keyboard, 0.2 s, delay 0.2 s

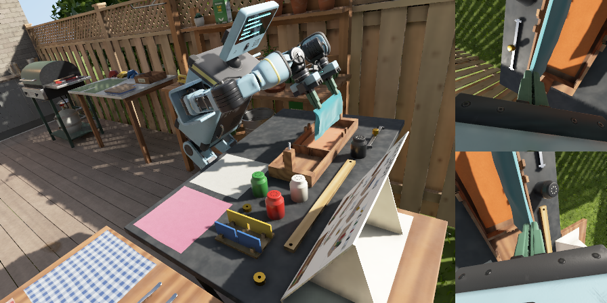R 287 421 1062, 36 88 -30, 70 -47 -54, 2. L 398 424 1198, 35 89 -28, -70 45 55, 2. Base. Camera 1425, -8 47 88, 99 17 0

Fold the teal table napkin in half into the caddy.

R> d20 f1 s17 k2 l2 x2 L> d20 f1 s17 k1 l2 x1
